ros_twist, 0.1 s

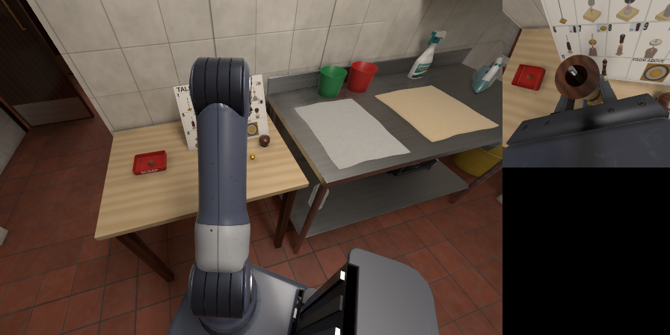R 355 -551 194, 62 -36 -70, -50 -87 0, 42. Camera -32 78 745, 23 -62 -75, -93 -35 0

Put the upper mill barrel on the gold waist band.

twist: {linear: {x: 0.001, y: -0.001, z: -0.130}, angular: {x: 0.00, y: 0.00, z: 0.00}}
gripper: {position: 0.033}
